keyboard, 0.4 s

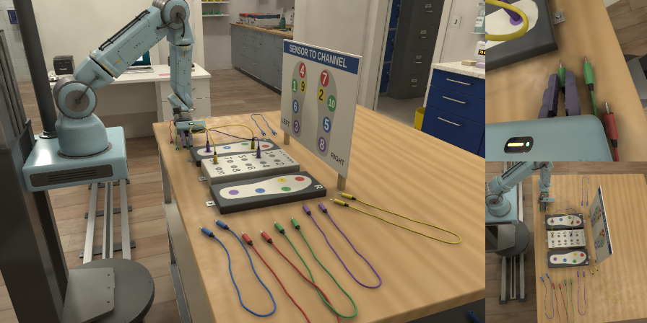R -201 466 1194, 18 59 -79, -97 0 -22, 11. Base. Camera 480, 0 41 91, 100 0 0

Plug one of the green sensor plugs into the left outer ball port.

> r11 i2 j1 x11
